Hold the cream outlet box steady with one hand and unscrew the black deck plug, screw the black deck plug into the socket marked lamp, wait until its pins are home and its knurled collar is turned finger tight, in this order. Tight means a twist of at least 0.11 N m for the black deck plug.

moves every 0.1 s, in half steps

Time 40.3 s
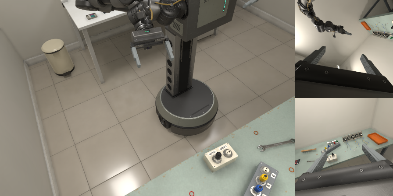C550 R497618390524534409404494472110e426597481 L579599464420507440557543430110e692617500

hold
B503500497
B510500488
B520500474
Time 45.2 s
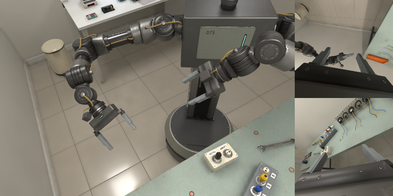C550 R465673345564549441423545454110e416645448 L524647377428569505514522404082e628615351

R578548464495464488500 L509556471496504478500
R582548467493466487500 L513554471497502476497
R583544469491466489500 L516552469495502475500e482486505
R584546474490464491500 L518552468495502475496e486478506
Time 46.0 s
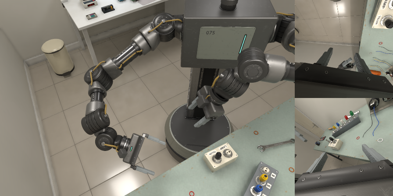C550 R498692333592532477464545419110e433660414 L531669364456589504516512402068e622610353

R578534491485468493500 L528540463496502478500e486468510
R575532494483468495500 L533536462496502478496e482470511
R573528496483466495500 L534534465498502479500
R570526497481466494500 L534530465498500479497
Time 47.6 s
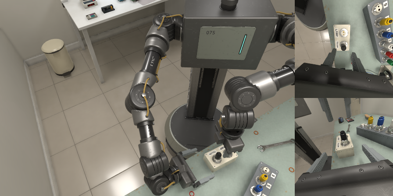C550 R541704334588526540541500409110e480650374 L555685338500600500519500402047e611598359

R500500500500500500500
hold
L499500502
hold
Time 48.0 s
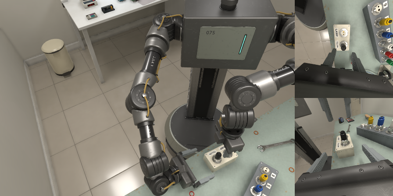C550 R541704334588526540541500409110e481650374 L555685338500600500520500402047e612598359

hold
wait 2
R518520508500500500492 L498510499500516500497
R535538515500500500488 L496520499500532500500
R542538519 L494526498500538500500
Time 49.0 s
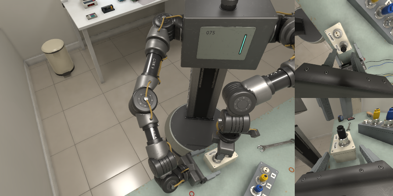C550 R550711338588526540541500409095e482655375 L554690338500600500466500406044e609598360

R515504507 L502500501500598500500
L500500500500564500500
R504502501
L500500500500504500500
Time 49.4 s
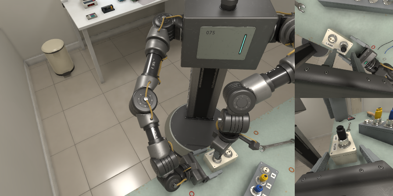C550 R552712339588526540541500409095e482656375 L554690338500600500427500432044e608595361

R500500500500500500460
R500500500500500500460
R500500500500500500460 L500498500
R500500500500500500460
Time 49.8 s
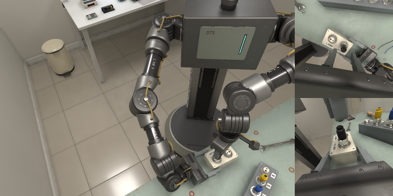C550 R552712339588526540541500409071e483656375 L554690338500600500427500432044e608595361

R500500500500500500460
R500500500500500500490
R500500500500500500490 L500500500500506500500
R500502500500500500490 L500500500500530500500
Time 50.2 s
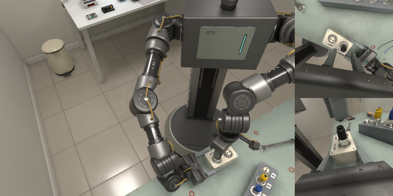C550 R552712339588526540541500409069e483656375 L554690338500600500426500433044e608595361

R500504500 L500500500500554500500
L500500500500552500500
L500500500500534500500
L500500500500516500500
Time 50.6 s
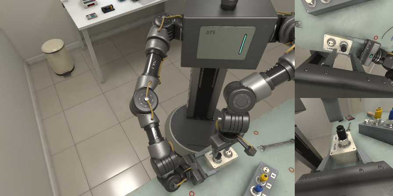C550 R552712339588526540541500409069e483656375 L554690338500600500409500459044e607593363

R500506500 L500500500500508500500
hold
hold
hold
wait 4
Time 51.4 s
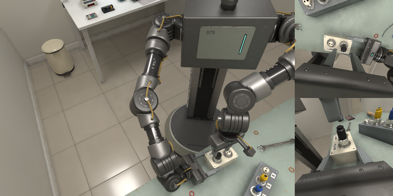C550 R552712339588526540541500409069e483656375 L554690338500600500407500463044e606592363

hold
L499524497
L499546496
L499556497
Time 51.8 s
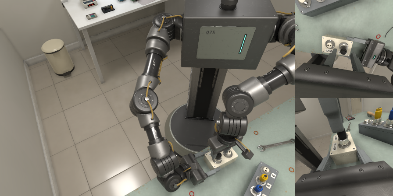C550 R552712339588526540541500409069e483656375 L554696338500600500407500463044e606595362

L499548497
L501540498
L501532498
L500524500
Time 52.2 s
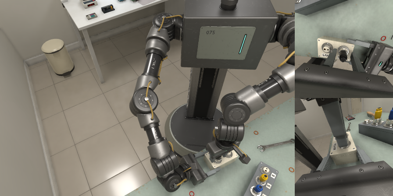C550 R552712339588526540541500409069e483656375 L554703338500600500407500463044e604601360

L500516500
L500510500
L501508498
hold
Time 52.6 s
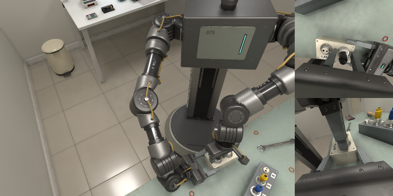C550 R552712339588526540541500409069e483656375 L554706338500600500407500463044e604603359

hold
hold
L500500500500500500473
hold
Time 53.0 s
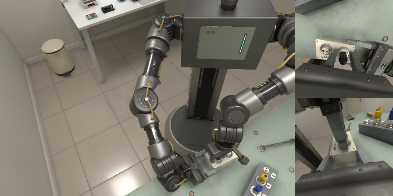C550 R552712339588526540541500409069e483656375 L554706338500600500407500463033e604603359

hold
hold
hold
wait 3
L499500497500456500500
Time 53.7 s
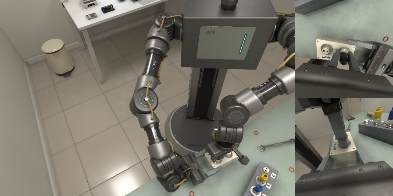C550 R552712339588526540541500409069e483656375 L554706338500600500407500463027e604603359

L497500497499410502500
L498500499499386502500
L496500499499384502500
L496500499499384502500
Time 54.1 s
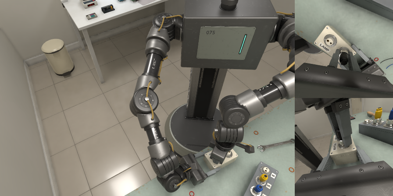C550 R552712339588526540542500409069e483656375 L554706338501600500453500412027e607608357

L496500499499384502500
L496500499499384502500
L497500497499386502500
L497500497499386502500e504520495
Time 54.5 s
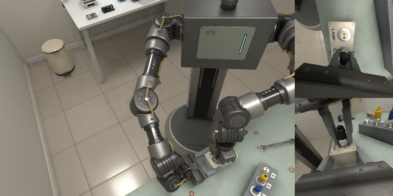C550 R552712339588526540541500409069e483656375 L554705338500600500532500405027e609614355

L497500497500384500500e503506499
L497500497498384499500e497498501
L497500497498384499500e500500500
L499500497497384501500e500498500
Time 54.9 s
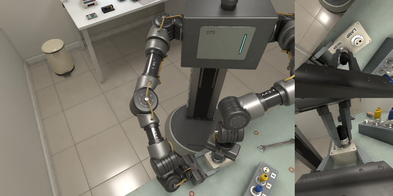C550 R552712339588525540541500409069e483656375 L554705338500600501591500458027e609615355

L499500497497384501500e500498500
L499500497500384500500e500500500
L499500497500384500500e497496501
L499500497500384500500
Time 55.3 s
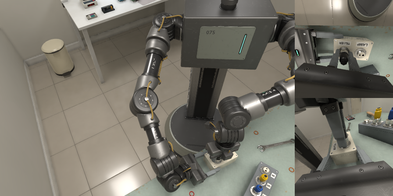C550 R552712339588526540541500409069e483656375 L554705338500600500593500537027e609615355

L499500497500386500500e497498501
L499500497500384500500e497498501
L499500497500386500500e497496501
R501506503 L499500497500384500500e500500500
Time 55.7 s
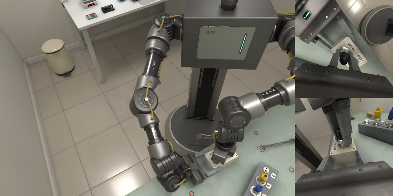C550 R552712339588526540541500409069e483656375 L554705338500600500537500593027e609615355

L501500498500386500500e500500500
L501500498500384500500e500500500
L501500498500384500500e500500500
L500500500500386500500e497496501
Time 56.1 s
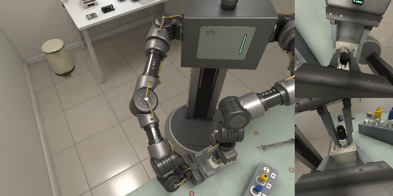C550 R552712339588526540541500409069e483656375 L554705338500600500457500590027e609615355

L500500500500394500500
L500500500500430500500
hold
hold
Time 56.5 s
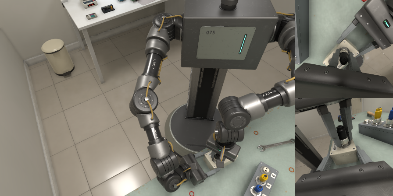C550 R552712339588526540541500409069e483656375 L554705338500600500419500558027e609616355

hold
L498500499500500500515
L498500499500500500511
hold
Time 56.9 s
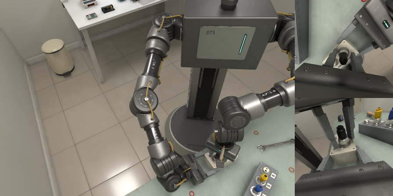C550 R552712339588526540541500409069e483656375 L554705338500600500419500558042e609616355

hold
hold
hold
L501500498500524500500
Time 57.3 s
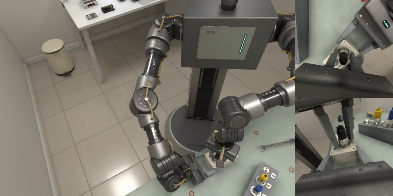C550 R552712339588526540541500409069e483656375 L554705338500600500419500559038e609616355

L501500498500570500500
L500500500500604500500e491472508
L500500500500614500500
L500500500500618500500
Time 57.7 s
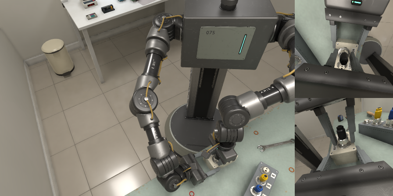C550 R552712339588526540541500409069e483656375 L554705338500600500478500597038e608611356

L502500501500616500500
L501500498500618500500e486468512
L501500498501618498500
L500500500500616500500e489480509
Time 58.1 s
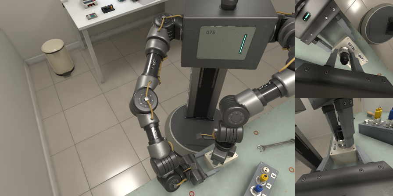C550 R552712339588526540541500409069e483656375 L554705338501600500557500582038e605606358

L500500500500616500500e501492503
L501500498500618500500e502498501
L501500498500618500500e500500500
L500500500500618500500e501504498
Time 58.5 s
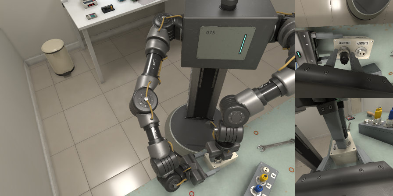C550 R552712339588526540541500409069e483656375 L554705338500600500599500512038e605605359

L500500500500616500500
L501502498500616500500e500500500
L501500498500618500500e501504498
L500500500500616500500e503506497
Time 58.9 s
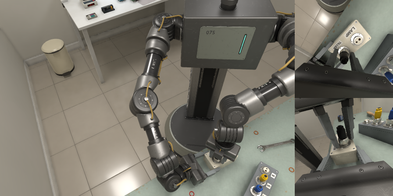C550 R552712339588526540541500409069e483656375 L554705338500600500576500435038e605605359

L500500500500618500500
L500502500500618500500e497498501
L501500498500618500500e498502499
L501500498502616501500e503502499
